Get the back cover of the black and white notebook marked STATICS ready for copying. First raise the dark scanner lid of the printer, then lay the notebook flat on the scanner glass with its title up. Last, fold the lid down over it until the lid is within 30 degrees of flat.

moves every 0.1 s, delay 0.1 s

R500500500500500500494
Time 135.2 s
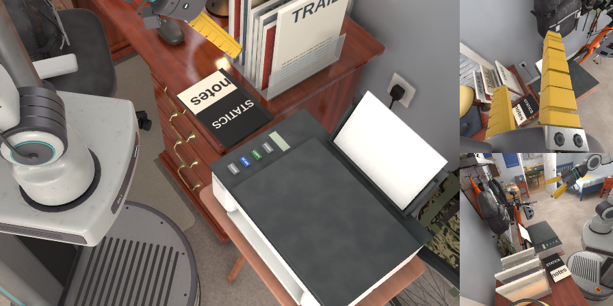C558 R510620391585549521524501403101e395583362

R501501496496499499500
R501502490490497498485
R501503483483495497500
R501503477476493495480
R502504473471492495500
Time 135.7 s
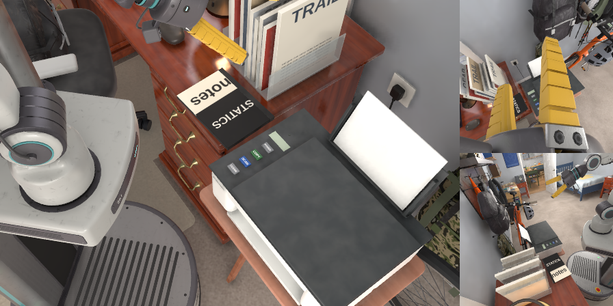C558 R511621384586549515530476408084e394583364

R502504471470492496486
R502504471470492497500
R502504471470492498487
R502504470470492500500
R501505470470492501487
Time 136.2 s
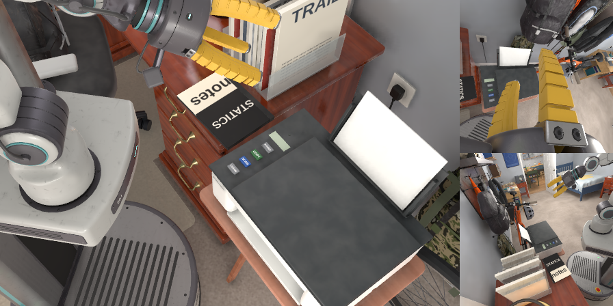C558 R511623370587550501541430442063e393583368

R501505470470492501500
R501505470471492502491
R501504474475493502500
R501503480480495502500
R501501487488497502500
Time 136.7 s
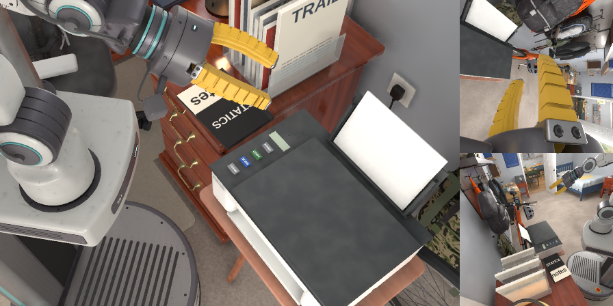C558 R512625357586550489548414485051e395582371

R501500493495499501500
R500500497
hold
hold
R500501500
R500503500e500503500
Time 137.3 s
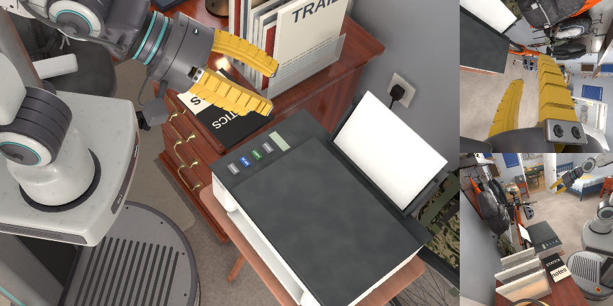C558 R512626355585550487550414493051e395582372

R501506500e500507500
R501510500e500511500
R501513500e500514500
R500516500e500516500
R500519500e500518500
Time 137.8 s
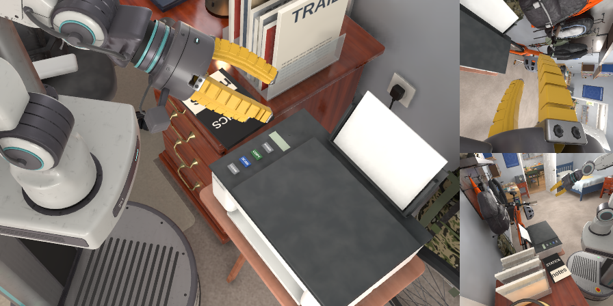C558 R512630355585550487550414493051e395587372

R500522500e500520500
R500524500e501521500
R501525499e501520500
R501522499e501520500
R500521500e500520500
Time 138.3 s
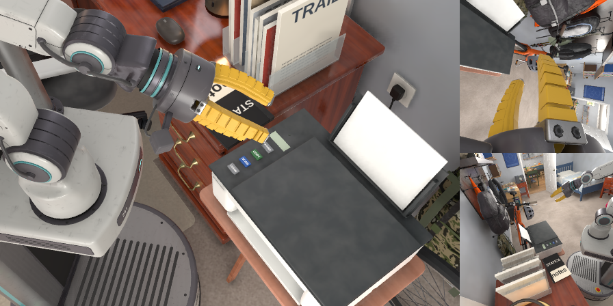C558 R512644355585550487550414493051e396600372

R500520500e499520500
R500520500e500520500
R500520500e500520500
R500519500e500520500
R500520500e500520500
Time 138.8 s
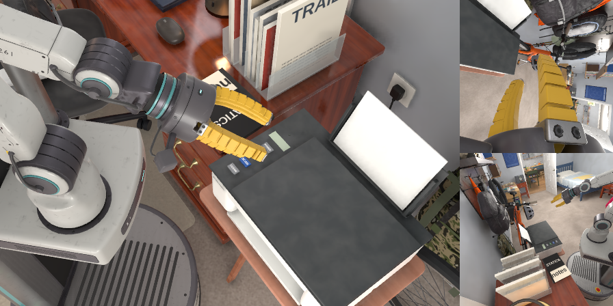C558 R512655355585550487550414493051e396611372

R500520500e500520500
R501519500e500520500
R501520500e500520500
R500521500e500520500
R500520500e500520500
